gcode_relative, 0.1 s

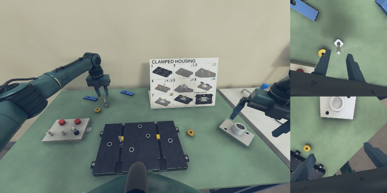R 322 -397 187, 1 0 -100, -63 -78 -1, 110. L 629 216 102, -1 0 -100, 0 -100 0, 36. Base. Head -3 40. Camera 114 -5 504, 77 -4 -64, -6 -100 0

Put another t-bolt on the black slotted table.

T2 G91 G1 X0.3 Y-0.5 Z-8.0
